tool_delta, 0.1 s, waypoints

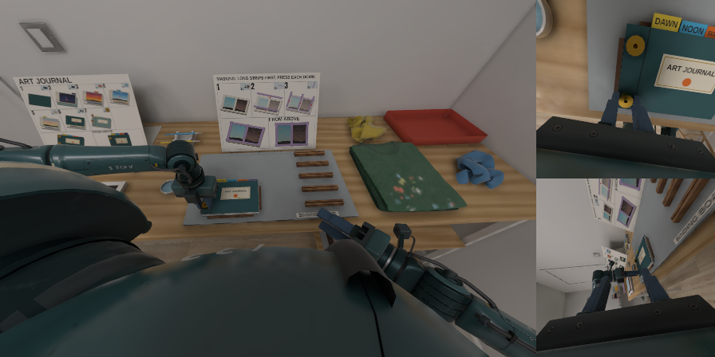R 130 379 190, -70 18 70, 26 96 2, 55. L -203 494 305, 0 100 -1, 100 0 -3, 22. Base. Head 22 50. Camera 536, 0 77 64, 100 0 0

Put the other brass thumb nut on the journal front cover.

R500500500501501501500 L500500500500500546478 B500500500 E496498
